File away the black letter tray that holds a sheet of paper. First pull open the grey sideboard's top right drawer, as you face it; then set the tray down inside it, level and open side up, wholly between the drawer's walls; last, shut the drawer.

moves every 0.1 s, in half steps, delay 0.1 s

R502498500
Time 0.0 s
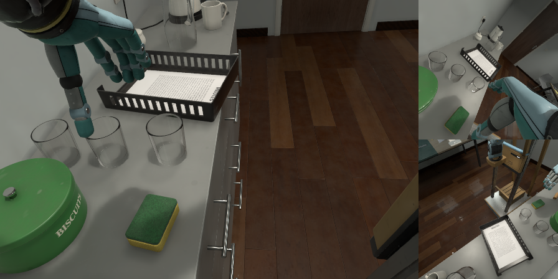C540 R466551331500600500512500599096t515488623i521606624m504606625r487607622l472604602e550474338

R517510519502494501500t500503501i500497501m500496500r500496500l500497501
R540530548505482505500t500507501i500493501m500493500r500493500l500495503
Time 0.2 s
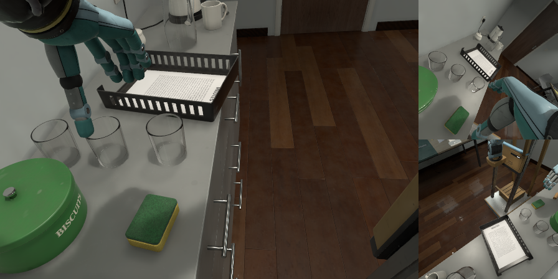C540 R466551332500600500511500599096t515488623i521605624m504605625r487606622l472603603e550474339

R563548575508474506500t500510501i500490501m500490500r500490500l500493504
R575558589510468508500t500511500i500490500m500490500r500490500
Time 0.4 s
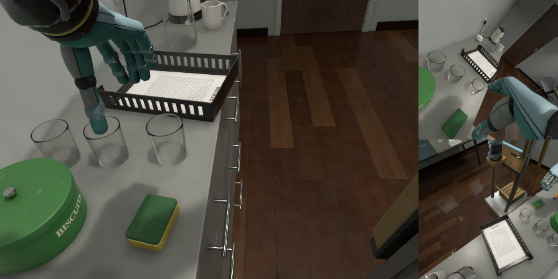C540 R470555338498600502504498600089t515495624i521598626m504599625r488599622l472600605e556470343

R578560592510466508500t500510500i500490500m500489500r500490500l501494503
R578562594510466508500t500510500i500490500m500489500r500490500l501493503
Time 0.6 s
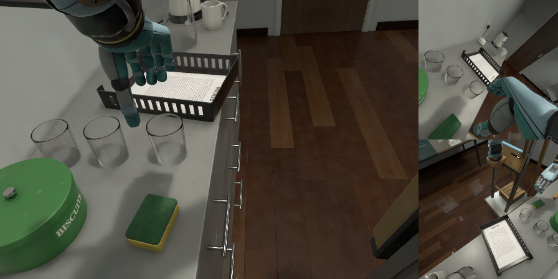C540 R476560346495600505495495600075t515502624i521591625m504592625r488593622l472596607e562467347

R578562594510466508500t500511500i500490500m500489500r500489500l500491503
R578562594510466508500t500511500i500490500m500489500r500489500l500490501
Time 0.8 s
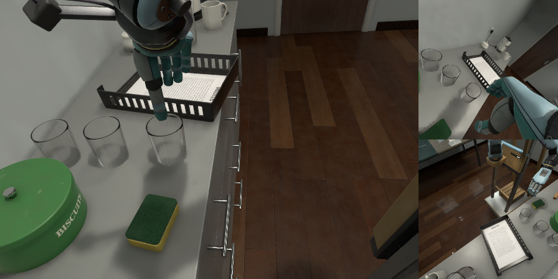C540 R482565354492599507485492599062t515508624i521585626m504585625r488586622l473590609e568464350

R578562594510466508500t500511500i500489500m500489500r500489500l500490500
R578562594510466508500t500501500i500497500m500497500r500494500l500492500
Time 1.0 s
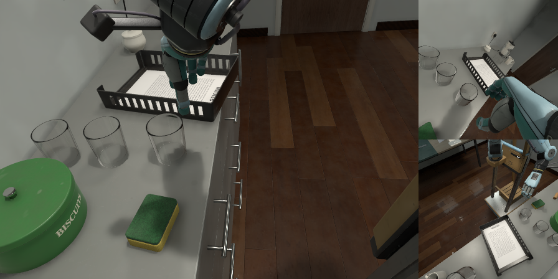C540 R488570362489599510476488596049t515515624i521578626m504578625r488579622l473583609e573462353

R580562594510468508500t500509499i500495499m500498499r500494500l500493500
R580562594510468508500t500499500i500498500m500498500r500499500l500499500
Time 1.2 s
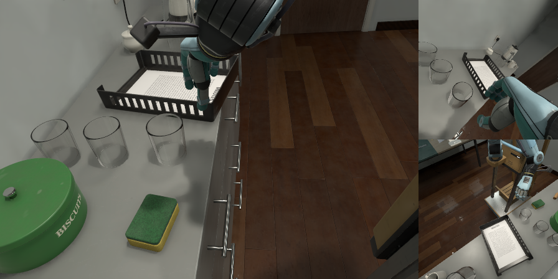C540 R495576370486598511467485593046t515516624i521576625m504577625r488575622l473578609e578461356

R580562594510466508500t500503500i500496500m500495500r500497500l500497500
R578562594510466508500t500501500i500499500m500500501
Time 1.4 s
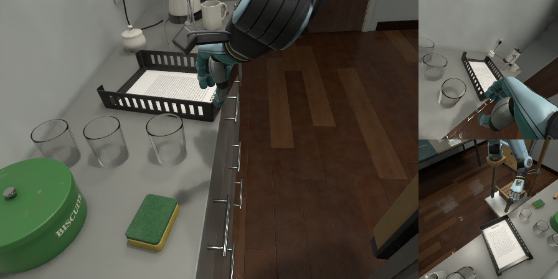C540 R501581378483598513458481589042t515518624i521574625m504575625r488574622l473578609e582461360

R578562594510466508500t501516497i500492498m500497499e560536596
R578562592508466508500t500501500i500499500m500499500
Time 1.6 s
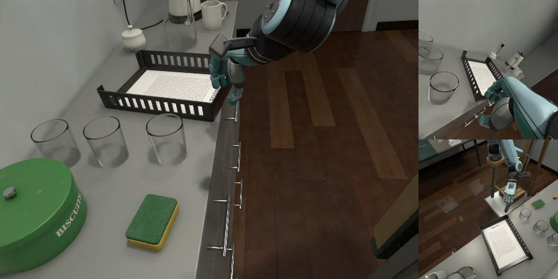C540 R507586387480597514450478584036t515523624i521572625m504574625r488573622l472575609e586464367

R576562595508466508500t500502500i500499500m500498500
R576562593511466510500t499494501i500503501
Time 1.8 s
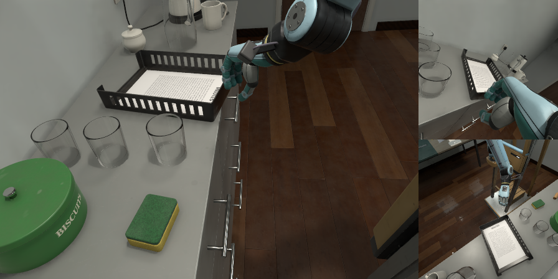C540 R514592395477596514443475578033t515524624i521571625m504573625r488573622l472575609e592468377

R572564594511466510500
R566566595511466510500
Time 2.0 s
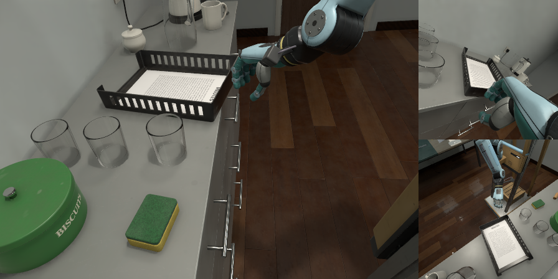C540 R520597402473595514436471571035t515522624i521572625m504572625r488573622l472575609e600474386

R558568597511466510500
R551572599511466510500
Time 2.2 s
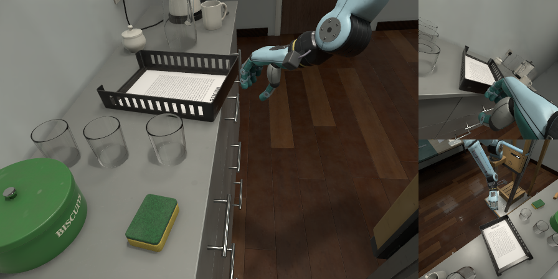C540 R524603411469594514430468564036t515521624i521572625m504572625r488573622l472575609e609481394

R541574599511466510500e616618587
R530578600510468508500e614630579
